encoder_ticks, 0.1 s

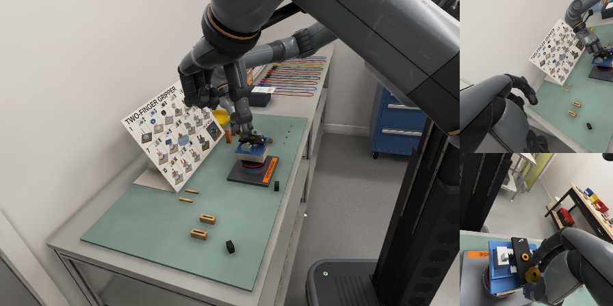R joints 36 47 -40 96 97 -89 -83, 488 -149 163, -1 3 -100, -56 83 3, 27, tips 17 25 123, 25 69 125, 6 68 124, -13 40 67. L joints 13 75 17 122 99 -87 -8, 483 317 463, 0 0 -100, -70 71 0, 32, tips 17 -13 109, 27 -79 110, 6 -44 75, -13 -40 67. Torso joints 838. Base. Camera 425 713 660, 11 -83 -55, -99 -7 -9
2454,2582,1598,3137,3151,1041,1108,27,17,25,123,25,69,125,6,68,124,-13,40,67,2199,2896,2246,3438,3173,1062,1963,32,17,-13,109,27,-79,110,6,-44,75,-13,-40,67,838,0,0,2048

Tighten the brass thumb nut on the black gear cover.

2488,2558,1576,3096,3158,982,1033,19,17,30,123,25,64,125,6,63,124,-13,40,67,2198,2896,2248,3440,3174,1061,1964,32,17,-13,109,27,-79,110,6,-44,75,-13,-40,67,838,0,0,2048
